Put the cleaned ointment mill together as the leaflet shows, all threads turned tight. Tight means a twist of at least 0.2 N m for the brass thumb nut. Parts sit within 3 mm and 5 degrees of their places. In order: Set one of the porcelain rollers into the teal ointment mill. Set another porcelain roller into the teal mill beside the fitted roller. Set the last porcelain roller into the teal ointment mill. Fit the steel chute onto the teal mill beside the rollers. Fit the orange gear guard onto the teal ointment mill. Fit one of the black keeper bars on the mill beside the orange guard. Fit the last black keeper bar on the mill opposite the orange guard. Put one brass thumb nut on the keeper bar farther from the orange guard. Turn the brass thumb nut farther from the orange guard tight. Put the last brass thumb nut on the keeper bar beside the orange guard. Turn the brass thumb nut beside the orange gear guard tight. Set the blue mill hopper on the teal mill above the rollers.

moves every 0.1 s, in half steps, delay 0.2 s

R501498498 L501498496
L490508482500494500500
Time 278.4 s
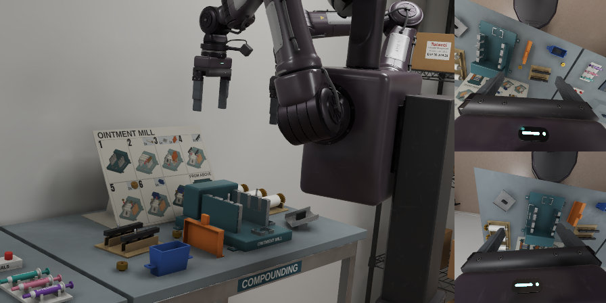C510 R546554707500600500450500414110e621477699 L494543655500600500450500413110e522462574

R501498496 L475520458500482500500
L458534431500468500500
L446544412502454499500
L439550403502444499500e433518439
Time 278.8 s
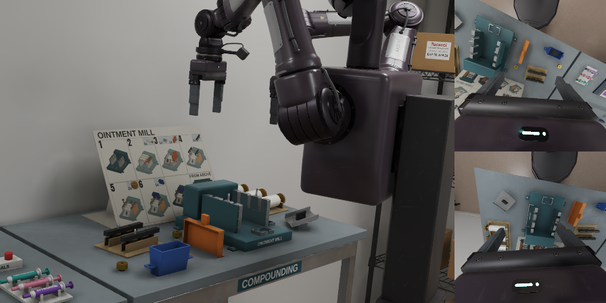C510 R546554707500600500450500414110e621477699 L489547647500600499462500407110e519462569

L439550402500438500500e411536435
L437552404498434501500e404554431
L437552404498432501500e406568426
L439552402498434501500e422572423
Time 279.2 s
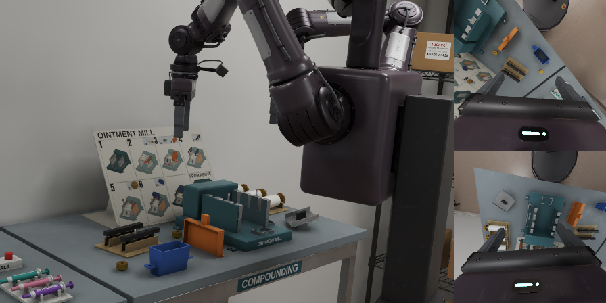C510 R545554706500600500450500414110e621477699 L475559626501600501508501400110e501469553

L438552400498434501500e448560426
L442548405501442502500e473544437
L449544413501452502500
L458536431498464501500
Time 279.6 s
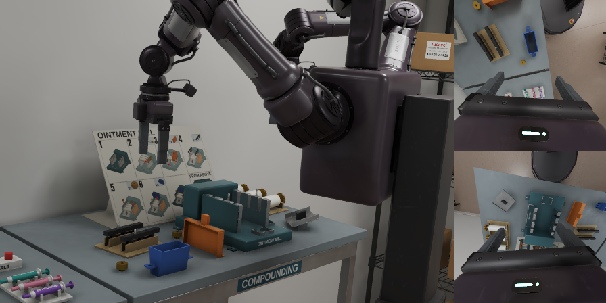C510 R545553706500600500450500414110e621477699 L461570604500600501554500416110e489482535

L468526451498476501500e486534473
L481514472500488500500e486530481
L495504489500496500500
L501498498
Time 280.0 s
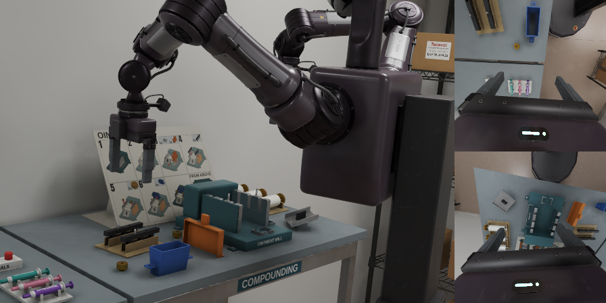C510 R545554706500600500450500414110e621477699 L454577593501600501570500428110e487490527

hold
hold
hold
hold
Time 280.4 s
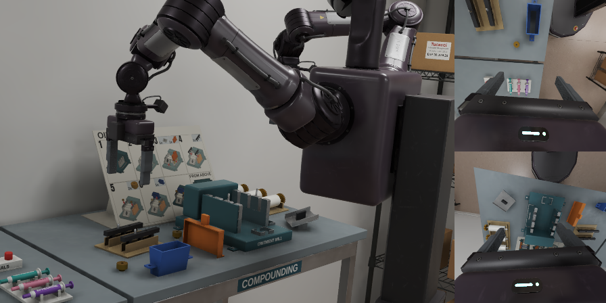C510 R545553706500600500450500414110e621477699 L454577593500600500570500429110e487490527

hold
L503498497
hold
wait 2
L502498499
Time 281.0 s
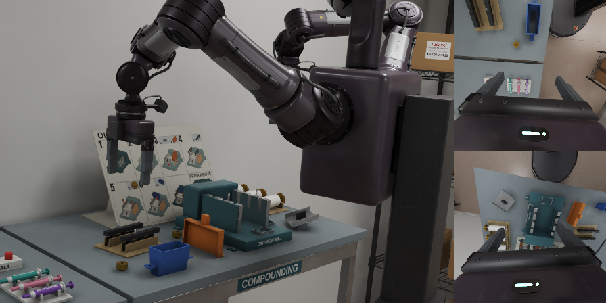C510 R545553706500600500450500414110e621477699 L454577592500600500570500429110e487490527

R502500501
R505498503501500502500
R508498506499502504500
R510496512497502505500
R513496517497502505500e515506500
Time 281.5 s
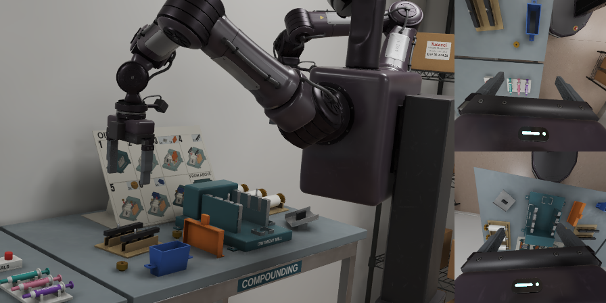C510 R546553707499600500450499414110e623478699 L454577593500600500570500429110e487490527

R515498521496504507500e521510500
R515498523497504509500e526516503
R518500524495502512500e530520503
R520502525495502512500
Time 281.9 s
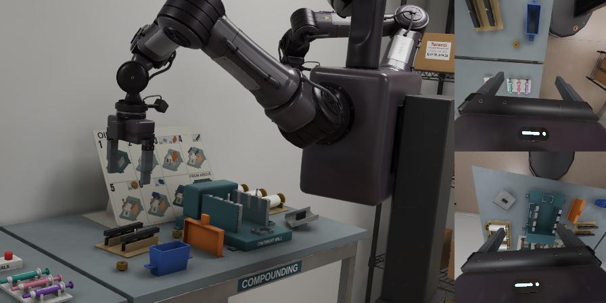C510 R548553711494600497448494415110e628481699 L454577593500600500570500429110e487490527

R520506525493502512500
R520510525491502513500
R520514523492500515500e533538507
R517518520492498515500e533542507
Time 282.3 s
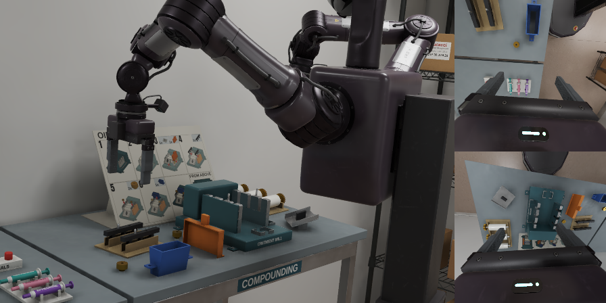C510 R552554717484598492448485416110e637489701 L454577593500600500570500429110e487489527

R513522515490496516500
R507526510489494518500
R499532504489492518500e520560519
R494536500491488517500e511566524
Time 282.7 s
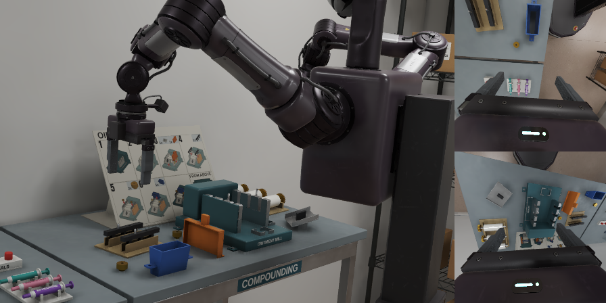C510 R555559722472595484452472417110e644500703 L454577593500600500570500429110e487490527

R488538493491484517500e503564524
R479540486491482517500e497566526
R471540480492478515500e485564532
R465538473494476514500e474562533
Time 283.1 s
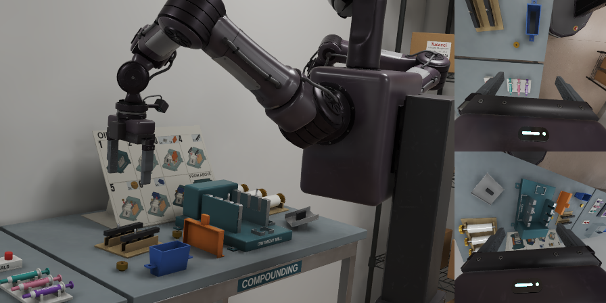C510 R552567722462588472466459416110e646514708 L454576593500600500570500429110e487490527

R459538469496474514500e470556532
R454534464498470515500e462550532
R452532460500468513500e454540533
R454528458503466511500
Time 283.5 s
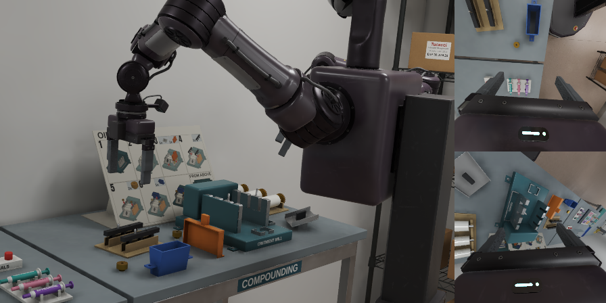C510 R544576716459582460488452413110e640526714 L454577593500600500570500429110e487490527

R456526457507464510500e446528529
R457524461509464508500e438524529
R460520464512464505500e435510528
R465518467514464504500e440486522
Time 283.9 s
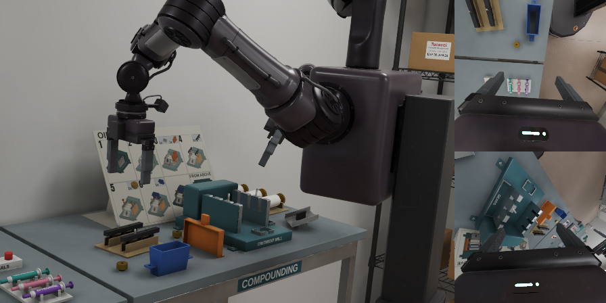C510 R533583707464580452516455412110e628532721 L454576593500600500570500429110e487489527

R471516473518464505500e442476516
R476514482521464502500e438470515
R482512489521466500500e441468512
R487510500523470499500e450466507
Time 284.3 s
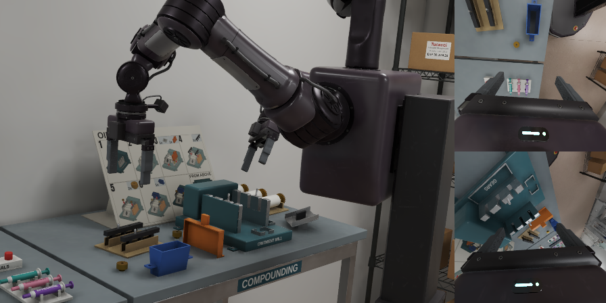C510 R525587701475585453542466416110e616528724 L454577593500600500570500429110e487490527

R492508509525472499500e452460502
R496504514524474497500e456454499
R498500521524476495500e457454496
R502496529524480495500e465458494
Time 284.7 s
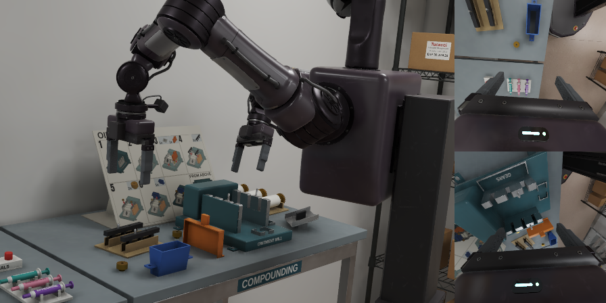C510 R522590702485592464560480423110e606519725 L454577593500600500570500429110e487490527

R505494532522482496500e474456491
R506490534522484496500e476456489
R507488536522486496500e478460488
R509488535520488496500e481460487
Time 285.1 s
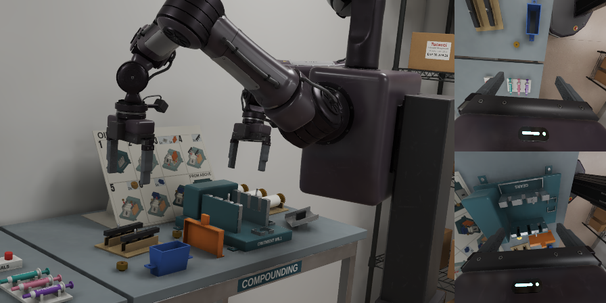C510 R523589709493598479571490431110e601510723 L454577593500600500570500429110e487490527

R510486533517490495500e484466488
R509486529515494495500e486472490
R509488524511496497500e491476490
R508488520510496497500e491480490
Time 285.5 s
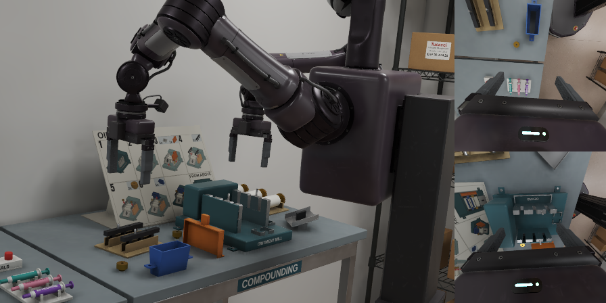C510 R524586717498600493577497436110e599502720 L454577593500600500570500429110e487490527

R507492515508496498500e491484492
R504494507
R503496503502500499500
hold
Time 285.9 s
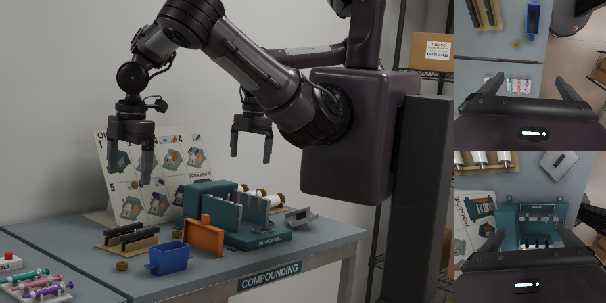C510 R525585721500600499579499438110e598499719 L454577593500600500570500429110e487490527

hold
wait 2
R503498497
R505498494
hold
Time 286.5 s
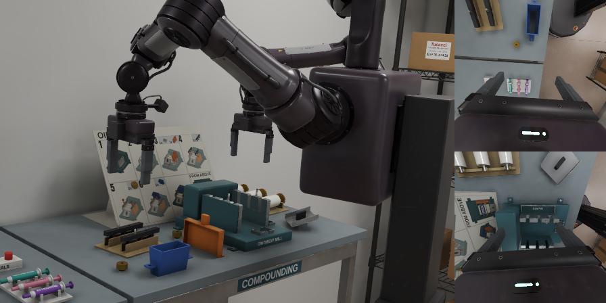C510 R525584722500600500579500438110e598499719 L454577593500600500570500429110e487490527

hold
hold
B502496499
B508486497
B515472495
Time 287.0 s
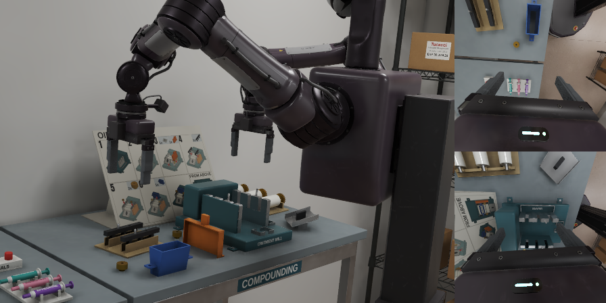C510 R526584722500600500579500438110e599499720 L454577593500600500570500429110e487490528

B521461492
B525454491
B526452490
B525455491
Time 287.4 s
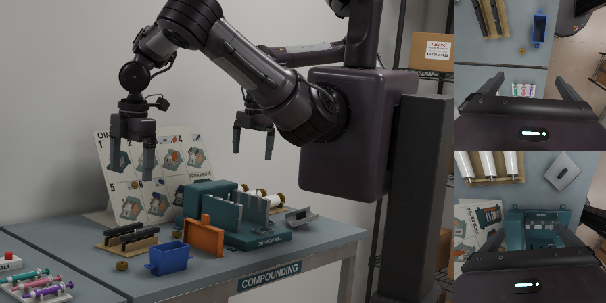C510 R528584737500600500577500437110e602499737 L454577610500600501569500427110e486489548

B521462492
B514473495
R500492485 B507487498
hold
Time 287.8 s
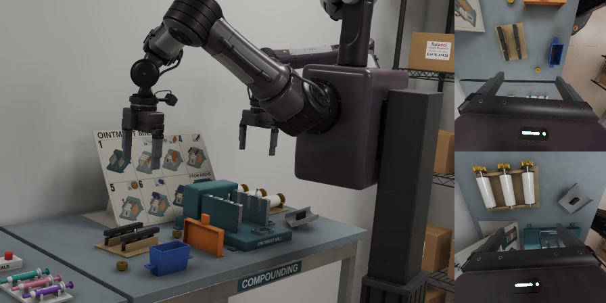C510 R533585762500600499576499435110e606499756 L456576637500600500567500425110e486490569

hold
hold
hold
R503504510500500500500
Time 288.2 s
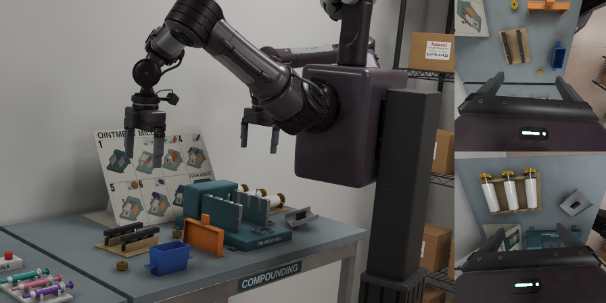C510 R533584762500600500576500435110e606499757 L456577636500600501567500426110e486490570

R504502505
hold
hold
hold
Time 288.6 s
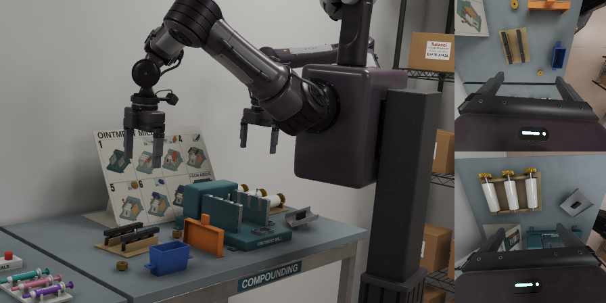C510 R533585763500600500576500435110e606499757 L456577638500600500567500425110e485490570

R500500500500500500460
R493512519500500500460
R483528539500500500460
R472542559500500500460
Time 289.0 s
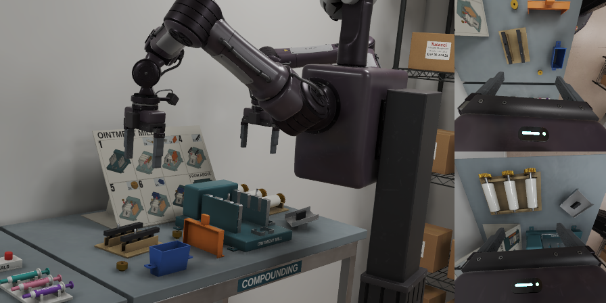C510 R533585764500600500576500435110e605499757 L456576637500600500567500425110e485490570

R466550573500500500460
R464556580501500502471e436540509
R462558581e434556510
R465562578e423558502
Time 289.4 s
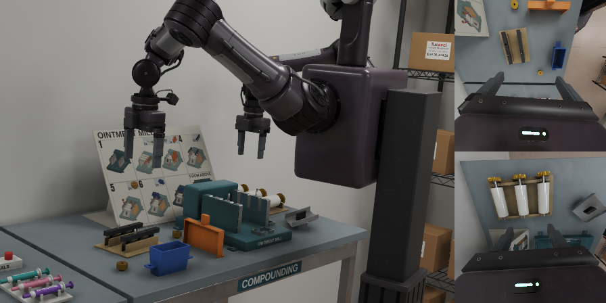C510 R526595778501600499576499435070e593505759 L455577638500600500567500425110e485490570

R468566573e424562496
R474566558e429566492
R481564539e440562489
R491552519e462550493
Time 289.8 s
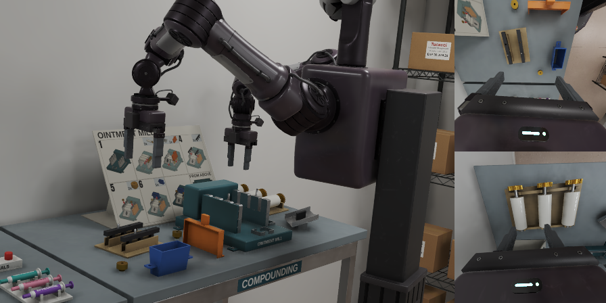C510 R518609795500600499576499435050e578518758 L456577638500600500567500425110e486490570

R497538505
R502520499
hold
hold
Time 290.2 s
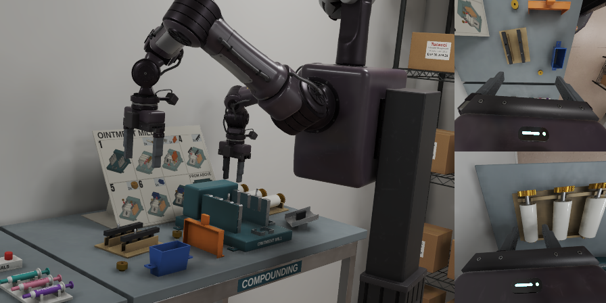C510 R516620799500600499576500435050e574525758 L456577638500600500567500425110e485489570

hold
R504520499
R504540499502498499500e484538494
R504546499
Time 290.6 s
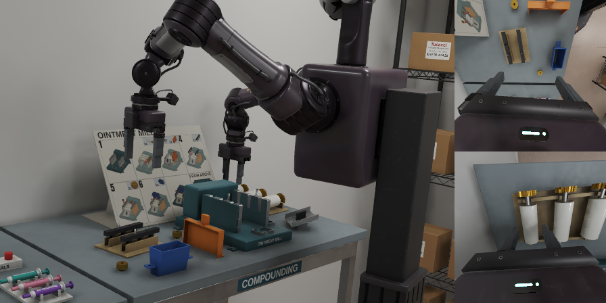C510 R516622799500600500576500435050e574526758 L456577638500600500567500425110e485489570

R501538498500500500500
R501520498
hold
hold
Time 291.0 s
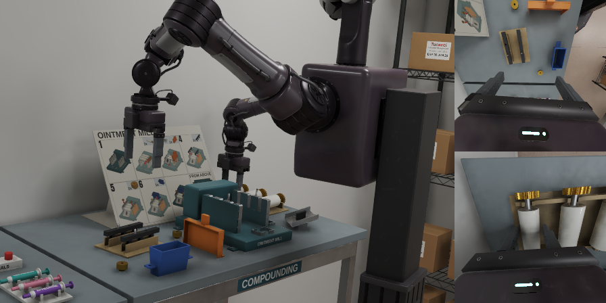C510 R516630799500600500576500435050e572532757 L456577638500600500567500425110e485489570

hold
hold
R503498497500500500486
hold
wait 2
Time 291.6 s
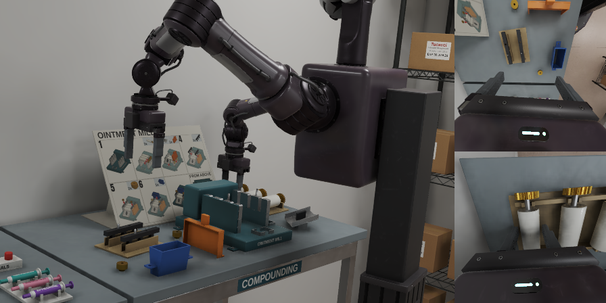C510 R516630799500600500576500435050e572532757 L456577638500600500567500425110e485489570

hold
hold
R503484497
R503458497500500500496
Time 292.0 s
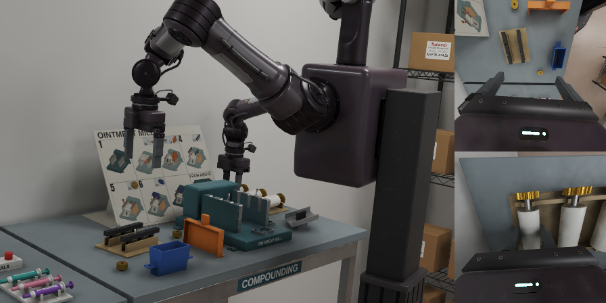C510 R516630799500600500576500435039e572532757 L456577638500600500567500425110e485489570

R501428498
R501408496
R503410495
R503430495
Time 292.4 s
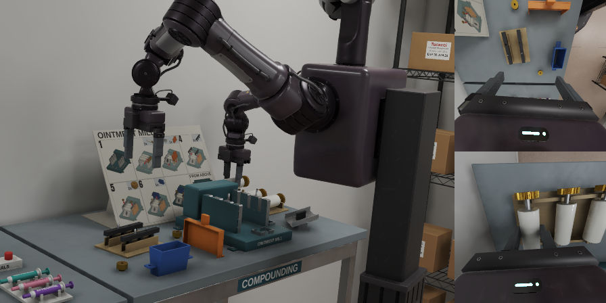C510 R516617800500600500576500435039e575525758 L456577638500600500567500425110e485489570

R503458495
R501482498
hold
hold
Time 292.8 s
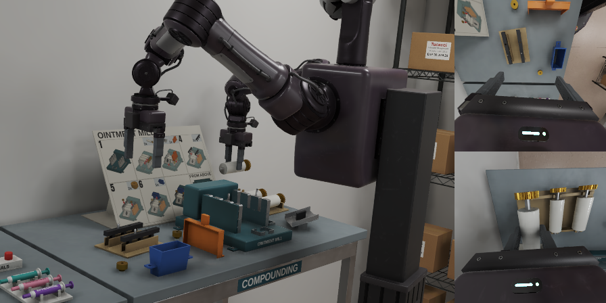C510 R516608799500600500576500435039e576520758 L456577638500600500567500425110e485489570

hold
hold
R503494495
R503494495
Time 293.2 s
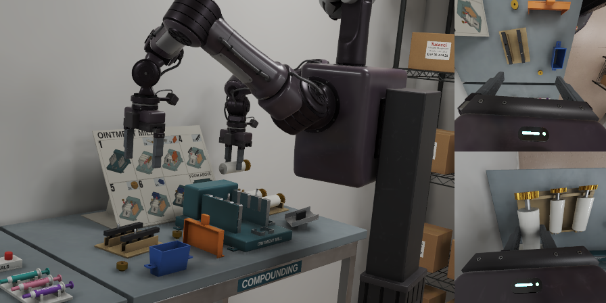C510 R516608799500600500576500435039e576520758 L456577638500600500567500425110e485489570

hold
hold
B497498500
B486492500
B472484500
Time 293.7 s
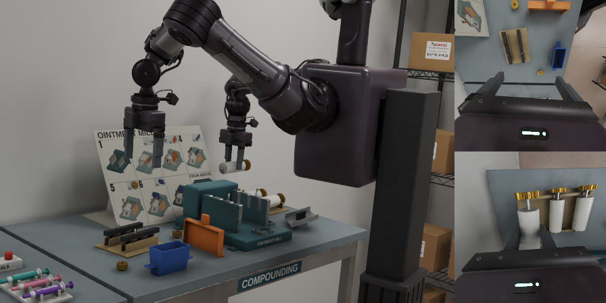C510 R516608799500600500576500435039e576520758 L456577638500600500567500425110e486489570

B461478500
B456475499
B457476499
B464480500
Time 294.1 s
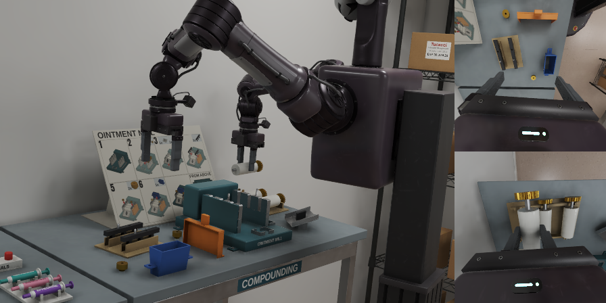C510 R534607798500600500576500435039e596520757 L474576636500600500567500425110e504489568

B477487500
B492495500
hold
hold
